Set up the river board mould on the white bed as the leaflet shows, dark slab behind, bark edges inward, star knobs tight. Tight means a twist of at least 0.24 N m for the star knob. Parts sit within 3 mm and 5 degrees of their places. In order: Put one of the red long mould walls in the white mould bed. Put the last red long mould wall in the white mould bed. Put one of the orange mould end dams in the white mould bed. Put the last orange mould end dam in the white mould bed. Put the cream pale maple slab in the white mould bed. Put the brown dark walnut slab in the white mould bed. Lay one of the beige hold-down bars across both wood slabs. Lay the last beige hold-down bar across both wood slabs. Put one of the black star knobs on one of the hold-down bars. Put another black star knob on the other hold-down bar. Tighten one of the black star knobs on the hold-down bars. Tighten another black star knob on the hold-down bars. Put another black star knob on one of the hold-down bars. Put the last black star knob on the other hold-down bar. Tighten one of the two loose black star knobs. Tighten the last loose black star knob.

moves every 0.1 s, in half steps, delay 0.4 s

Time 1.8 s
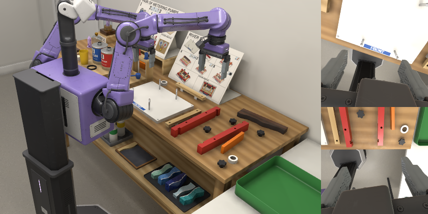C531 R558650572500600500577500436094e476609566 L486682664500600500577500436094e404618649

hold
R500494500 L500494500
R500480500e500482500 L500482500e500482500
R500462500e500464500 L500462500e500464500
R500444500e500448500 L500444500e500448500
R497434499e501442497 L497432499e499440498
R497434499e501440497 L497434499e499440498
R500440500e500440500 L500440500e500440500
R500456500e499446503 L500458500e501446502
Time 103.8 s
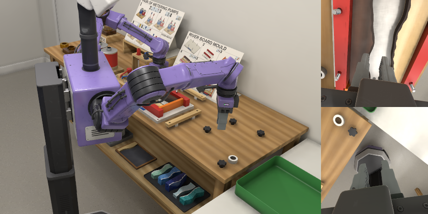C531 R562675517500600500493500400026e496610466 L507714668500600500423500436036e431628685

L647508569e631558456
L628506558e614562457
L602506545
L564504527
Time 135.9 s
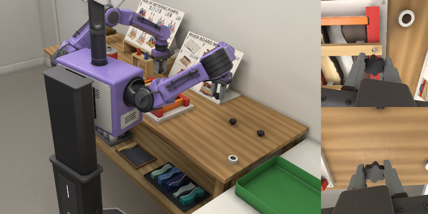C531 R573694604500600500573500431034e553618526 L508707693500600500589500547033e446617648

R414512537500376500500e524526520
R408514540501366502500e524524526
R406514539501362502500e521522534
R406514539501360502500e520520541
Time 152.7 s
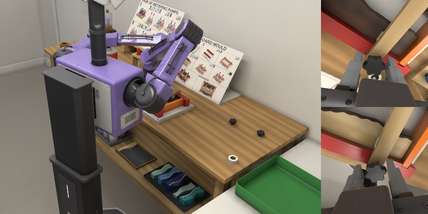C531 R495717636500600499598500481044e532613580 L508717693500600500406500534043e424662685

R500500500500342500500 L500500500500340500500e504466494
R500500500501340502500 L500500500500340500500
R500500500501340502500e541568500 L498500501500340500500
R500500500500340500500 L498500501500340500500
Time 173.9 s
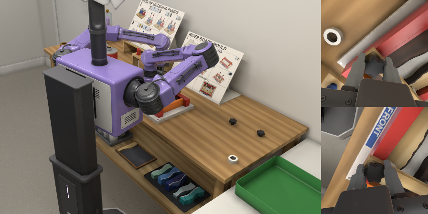C531 R495718637500600500526500597034e551634581 L508718693500600500472500404033e425651683

R498500501500662500500 L497500503500658500500
R498500501500662500500e434440498 L497500503501658502500e498540501
R498500501500662500500 L497500503501660502500
R498500501500662500500 L498500505500660500500e502540499
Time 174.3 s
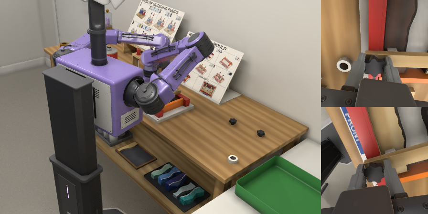C531 R495718637500600500589500545034e544624581 L508718693500600500410500457033e424657684

R500500500500662500500e419448498 L500500504500660500500
R500500500500662500500 L500500504500660500500
R500500500500662500500 L500500504500658500500
R500500500500660500500e409464496 L502500504500658500500e505532496
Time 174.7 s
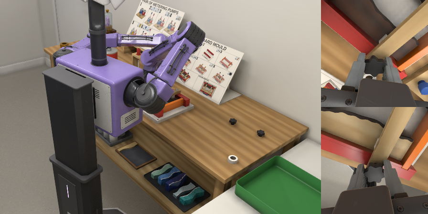C531 R495718637500600500593500462034e534614581 L508718693500600500408500538033e424662685

R500500500500660500500 L501502502500658500500
R500500500500660500500e410476498 L501502502500660500500e506538493
R500500500499636498500 L501502502500636500500
R500500500499592498500 L501500502500590500500
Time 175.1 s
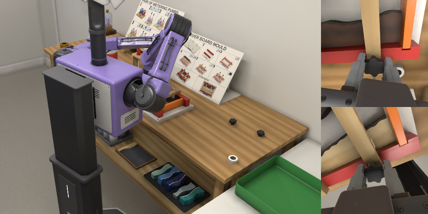C531 R495718637500600500533500405034e522607580 L508718693500600500467500594033e424668685

hold
L500500500500518500500
hold
hold
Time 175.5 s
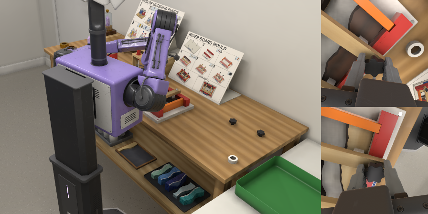C531 R495718637499600500455500411034e508602580 L508718693500600500543500590033e425673684

hold
R500500500499500498510 L500500500500500500510
hold
hold
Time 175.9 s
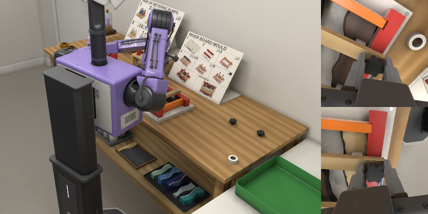C531 R495718637500600500444500417034e505602580 L508718693500600500555500584033e425674684

hold
R500500500500476500500 L500500500500476500500
R499500498500434500500e544506501 L500500500500432500500e499490503
R499500498500394500500 L500500500500390500500
R500500500500368500500 L500500500500364500500e495478504
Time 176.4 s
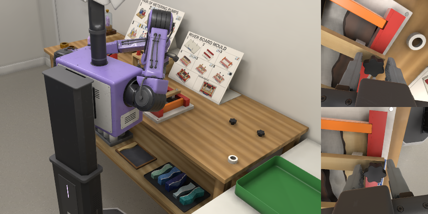C531 R495718637500600500444500417044e504602580 L508718693500600500555500584043e425674684

R503500501500356500500 L502500499500352500500
R501500502500352500500e588532501 L500500500500348500500e497470503
R500500500500352500500 L500500500500346500500
R500500500500352500500 L500500500500344500500e499470503
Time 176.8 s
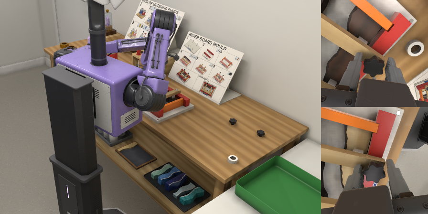C531 R495718636500600500466500406044e509602580 L507718693500600500532500595043e425672684

R502500499500352500500e583546501 L500498500500344500500
R500500500500352500500 L500498500500344500500
R500500500500352500500e577556502 L498500501500346500500
R500500500500352500500 L500500500500346500500
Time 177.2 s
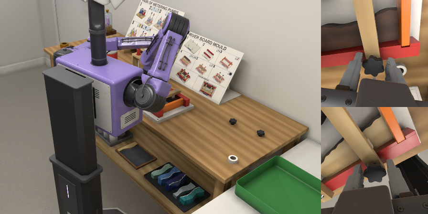C531 R495718637500600500540500409044e521607580 L508718693500600500456500590043e424668685

R500500500500352500500e566560502 L500500500500346500500e504464498
R501500502500352500500 L500500500500346500500
R501500502500352500500e555562500 L500498500498346501500e506468498
R501500502500352500500 L500498500500344500500
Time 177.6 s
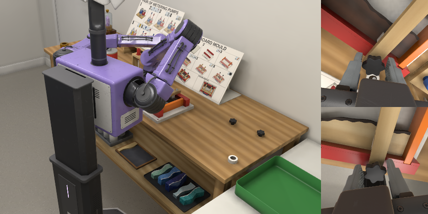C531 R495718636500600500593500464044e533614581 L508718693500600500404500529043e424663685

R500500500500376500500e541554500 L500498500500344500500e506466493
R500500500500416500500 L500500500500344500500
L500500500498370501500
L498500501500414500500
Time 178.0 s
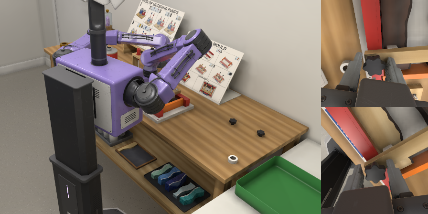C531 R495718637500600500592500540044e543622581 L508718693500600500413500450043e424657685

L498498501500456500500
L498500501500482500500
hold
hold
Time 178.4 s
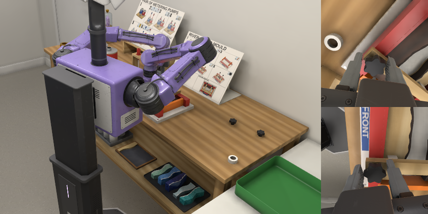C531 R495718637500600500558500582044e548629581 L508718693500600500475500403043e425652684

hold
hold
R500500500500500500460 L499498498500500500460
R500500500500500500460 L499498498500500500460e499508503
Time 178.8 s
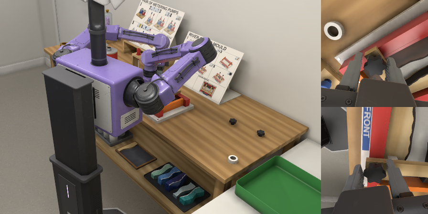C531 R495718637500600500556500583044e548630581 L508718693500600500495500400043e425650683

R500500500500500500460 L499498503500500500466e499508503
R500500500500500500490
R500500500500524500490 L499498503500526500500
R500500500500564500490e482474499 L501498502500570500500
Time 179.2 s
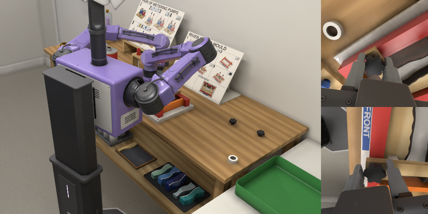C531 R495718637500600500556500583034e548630581 L508718693500600500495500400033e425650683

R500500500500604500500 L501498502500612500500
R500500500500630500500e460448498 L501500502500640500500e496534506
R499500498500642500500 L501500502500652500500
R499500498500646500500e447444499 L500500500500656500500e496540506
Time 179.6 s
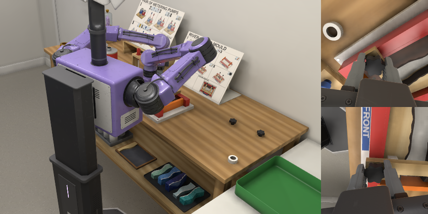C531 R495718637500600500560500580034e548629581 L508718693500600500490500401033e425651683

R499500498500646500500 L500500500500658500500
R499500498500646500500e438446498 L498500501500658500500e497540503
R499500498500646500500 L498500501500658500500
R499500498500648500500e428450499 L498498501500658500500e498538501
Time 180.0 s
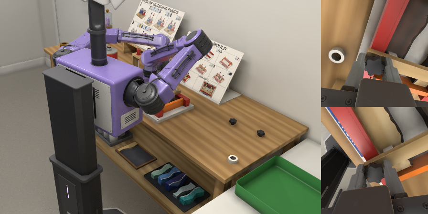C531 R495718637500600500596500527034e542622581 L508718693500600500428500431033e425655684

R499500498500648500500 L498498501500658500500
R499500498499648498500 L498498501500660500500e502536499
R499500498499626498500 L498498501500636500500
R500500500499588498500 L497498499500594500500
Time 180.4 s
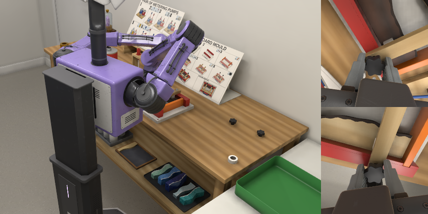C531 R495718637500600500588500453034e533614581 L508718693500600500400500506033e424661685

hold
L496500500
hold
hold
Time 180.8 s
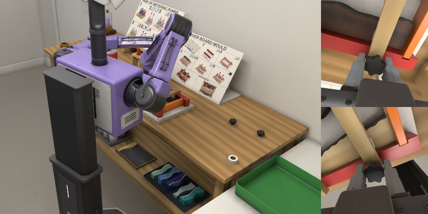C531 R495718636500600500536500407035e522607580 L508718693500600500432500574035e424666685

hold
R500498500500502500511 L496500502500502500521
hold
hold
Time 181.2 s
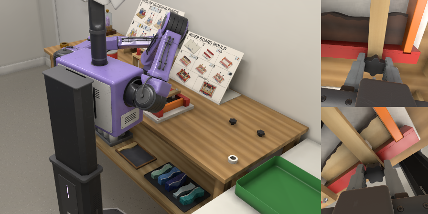C531 R495718637500600500523500403035e518605581 L508718693500600500444500583034e424667685

R498500501
R504484498500502500500 L499484503
R511458495e515486470 L495454509
R533428486500508500500e528474440 L482426534500494500500
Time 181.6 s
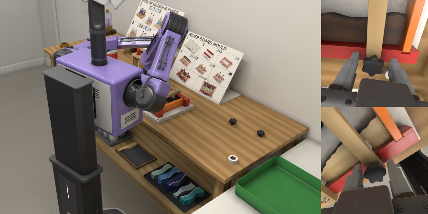C531 R495718637500600500522500403046e518605580 L508718693500600500444500583055e424667685

R565410470500514500500e543468412 L465410565500488500500
R601410456500522500500e550470394 L454414585500484500500
R629422445500528500500e555476385 L453432588500484500500
R647440437498534501500e554486387 L462456569500488500500
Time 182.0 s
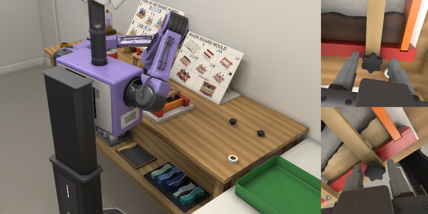C531 R496715636500600500522500402046e518604579 L507715694500600500444500583055e424666685

R656456433498536501500e550496394 L477476543
R662470430498538501500e547504401
R663478429499538498500e541510408
R665484429499538498500e537514419
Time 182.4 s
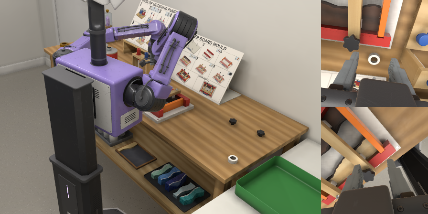C531 R511702630500600501511501401046e526600565 L501703706501600500438500579055e420660686

R665486429499538498500e534516427
R663490429497538499500e531518436
R662492430497536499500e530520448
R646494435497532499500e526520458
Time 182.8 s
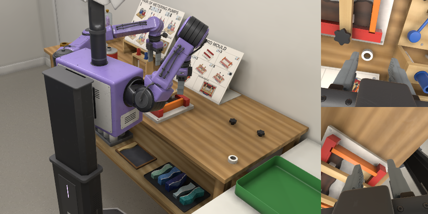C531 R535697620499600501491501400046e533600549 L499701710501600500437500577055e419658686

R622496445497526499500e520518470
R587496460499520498500e514512481
R551498476
hold
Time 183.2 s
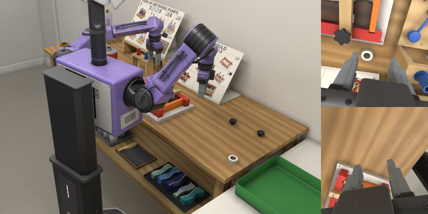C531 R559695610499600501472501404046e539603538 L499701710500600500437500577055e419658686

hold
hold
hold
hold
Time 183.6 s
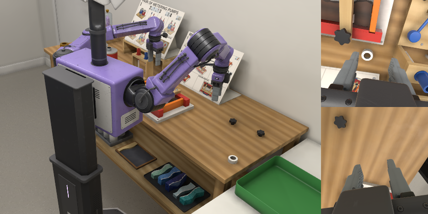C531 R572694604499600501462500407046e542605534 L499701710500600500437500577055e419658686

hold
B500500498
B500500491
B500500481
R501500497 L502498499 B500500469
L503498497 B500500459
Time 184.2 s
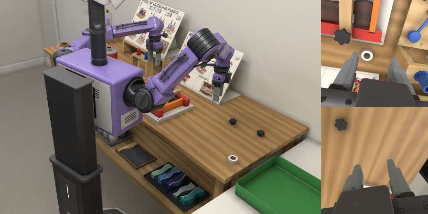C531 R573694604500600500462500408046e542605534 L499701710500600500437500577055e419658686

B500500450
R501500497 L503498497 B500500442
R501500497 B500500435
B500500428
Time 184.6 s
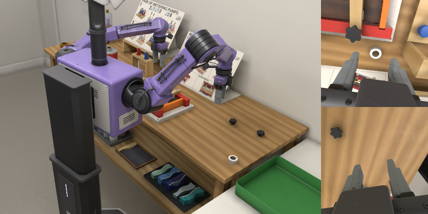C531 R575694596500600500456500410046e540605529 L508701706501600500442500581055e425658687

L501500497 B500500423
L501500497 B500500419
B500500416
B500500415
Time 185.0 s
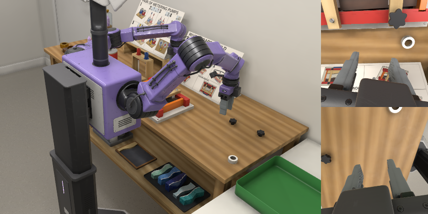C531 R578694571500600500441500419046e533605513 L531701692500600500456500590055e445658688

R497498499 B500500415
B500500417
B500500419
B500500424
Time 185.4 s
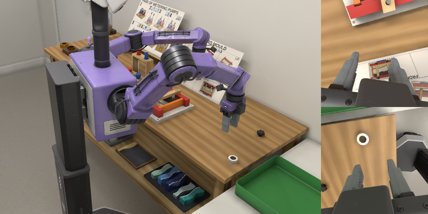C531 R576695538500600500424500435046e519605493 L558701666500600500478500598055e473658683

B500500429
B500500436
R501500502 B500500443
L499500503 B500500452
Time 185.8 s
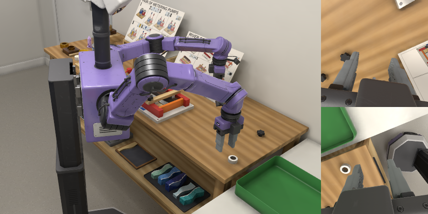C531 R566694506500600501411500454046e499605475 L579701635500600500502500600055e500658671

B500500461
L500500504 B500500472
R502498504 B500500482
R502498506 L500500504
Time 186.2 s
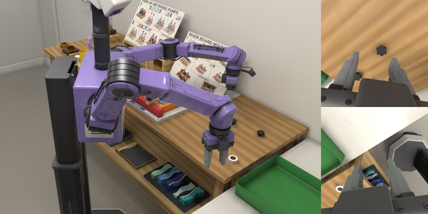C531 R554694485500600501404500471046e481605465 L589701609500600500520500598055e519658658

L500500504
hold
hold
hold
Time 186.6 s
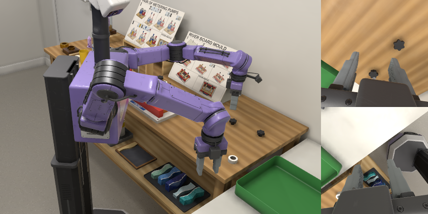C531 R548694476500600501402501478046e472605462 L592701598500600500527500596055e527658650

hold
L509522520500498500500
L518546542500494500500
L532578569500488500500
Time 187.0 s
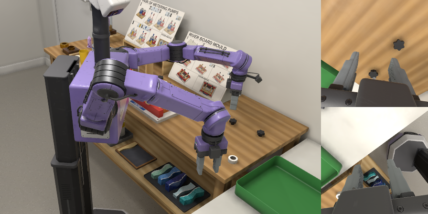C531 R548694477500600500402500478046e472605462 L592701599500600500527500596055e527658650

L539596586500484500500
L538594584500484500500e496544515
L533578571500488500500e497542508
L520550546500492500500
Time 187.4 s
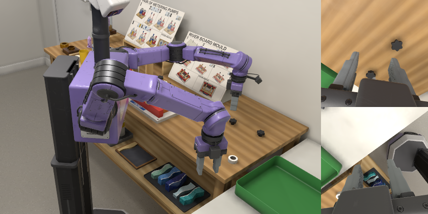C531 R548694477500600500402500478046e473605462 L593704602500600500525500597055e526659651

L511526526
hold
hold
hold
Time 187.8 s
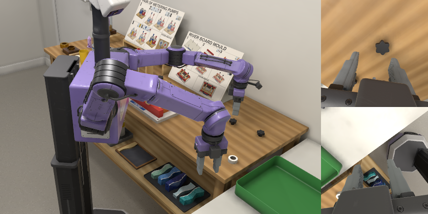C531 R548694477500600500402500478046e473605462 L599718614500600500518500598055e525665654

hold
hold
hold
L501500497
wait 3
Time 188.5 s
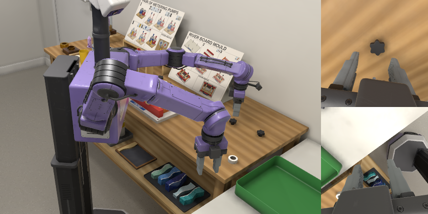C531 R548694477500600500402500478046e473605462 L600720616500600500517500599055e525668654

hold
L497512503
L495526509502502499500
L494536511
L494540511502504499500
L495552509
